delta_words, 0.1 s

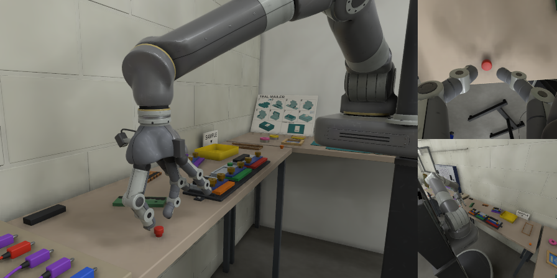R -95 235 519, 2 100 2, 56 -3 83, 29, tips 0 -27 176, 30 122 159, 0 25 178, -30 124 157. Base. Camera 1085, 0 17 99, 100 -1 0

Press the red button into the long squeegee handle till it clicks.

R down 6 open 1t500500500i500503497m500501500r500500500 B500500500
